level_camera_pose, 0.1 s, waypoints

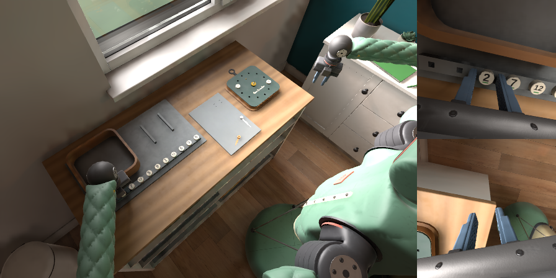R 552 877 805, 0 100 0, 92 0 -40, 30. L -330 935 264, 0 100 0, 75 0 67, 33. Base. Camera 968, 1 88 48, 100 -1 0
R638719451500600500592500460030 L418734316500600500575500567033 B500500500

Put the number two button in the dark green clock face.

R638719451500600500591500459030 L418734316500600500574500567000 B500501500
